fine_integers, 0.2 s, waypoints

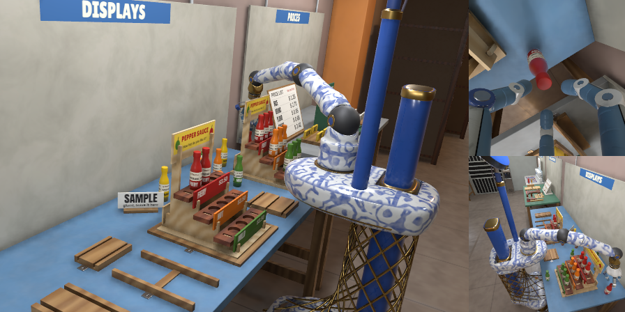R 616 -414 171, 13 -22 -97, 50 -83 26, 43, tips 0 -29 147, 25 14 147, -26 14 147. Base. Camera -299 1527 715, 43 -84 -32, -87 -48 9
61599,-41421,17065,27846,7682,996,4256,0,-2947,14694,2512,1437,14727,-2560,1449,14686,0,0,0

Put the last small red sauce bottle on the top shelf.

61967,-41676,13665,27847,7685,1001,4260,0,-2911,14692,2482,1437,14720,-2491,1472,14677,-15,7,-4
